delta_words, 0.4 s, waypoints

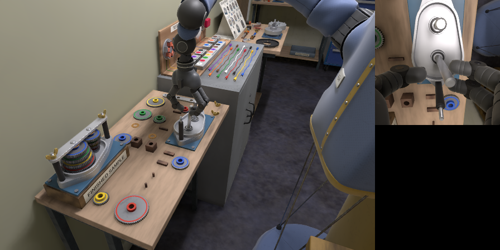R -1 545 850, 4 100 -2, 89 -4 -46, 31, tips 0 -27 159, 15 26 160, -15 26 160. Base. Camera 656, 0 58 81, 100 0 0

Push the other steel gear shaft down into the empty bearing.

R up 37 near 1t500500500i500500500m500500500 B500500500
